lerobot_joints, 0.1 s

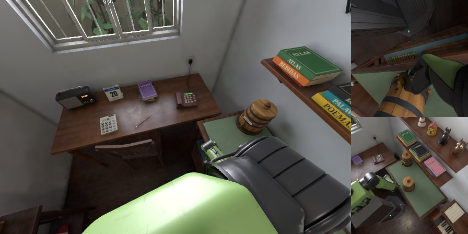R joints -16 17 79 -108 -30, 68 -351 864, -90 -43 -9, 4 13 -99, 8, tips 15 31 124, 15 62 125, 6 45 63, -11 43 56. Torso joints 913. Base. Camera 114 -29 1655, 50 -22 -84, -41 -91 0
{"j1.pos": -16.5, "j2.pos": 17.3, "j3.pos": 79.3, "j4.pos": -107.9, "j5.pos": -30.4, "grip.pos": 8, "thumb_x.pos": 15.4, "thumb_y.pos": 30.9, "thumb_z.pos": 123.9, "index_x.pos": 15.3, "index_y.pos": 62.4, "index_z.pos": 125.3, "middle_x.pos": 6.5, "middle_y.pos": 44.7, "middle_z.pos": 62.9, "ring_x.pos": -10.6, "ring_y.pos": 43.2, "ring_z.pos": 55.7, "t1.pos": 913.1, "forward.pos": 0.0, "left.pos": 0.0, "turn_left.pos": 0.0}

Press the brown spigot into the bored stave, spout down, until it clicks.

{"j1.pos": -17.3, "j2.pos": 17.3, "j3.pos": 79.6, "j4.pos": -107.6, "j5.pos": -30.6, "grip.pos": 0, "thumb_x.pos": 17.0, "thumb_y.pos": 47.8, "thumb_z.pos": 118.1, "index_x.pos": 18.5, "index_y.pos": 46.4, "index_z.pos": 119.9, "middle_x.pos": 6.4, "middle_y.pos": 44.8, "middle_z.pos": 63.0, "ring_x.pos": -10.6, "ring_y.pos": 43.3, "ring_z.pos": 55.7, "t1.pos": 913.1, "forward.pos": 0.0, "left.pos": 0.0, "turn_left.pos": 0.0}
